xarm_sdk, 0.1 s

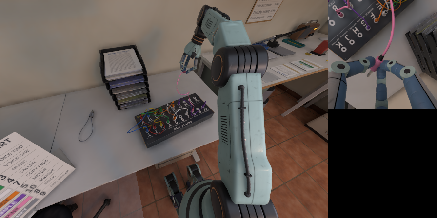R 571 -133 1023, 1 30 -95, 88 46 15, 6, tips 0 -23 146, 4 1 146, -6 1 148. Base. Camera 53 185 1394, 58 -21 -79, -34 -94 0
arm.set_servo_cartesian([570.6, -132.9, 1023.0, 170.8, -14.7, 119.9])
arm.set_gripper_position(36)
arm.move_thumb(0.0, -22.5, 145.8)
arm.move_index(3.8, 1.1, 146.1)
arm.move_middle(-6.4, 1.1, 147.6)
base.move(0.0, 0.0, 0.0)

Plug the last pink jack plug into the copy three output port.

arm.set_servo_cartesian([530.6, -146.7, 1027.2, 169.8, -28.5, 109.2])
arm.set_gripper_position(96)
arm.move_thumb(0.0, -7.0, 139.0)
arm.move_index(-17.1, -9.9, 130.2)
arm.move_middle(18.5, -10.8, 128.7)
base.move(0.1, -0.1, 0.0)
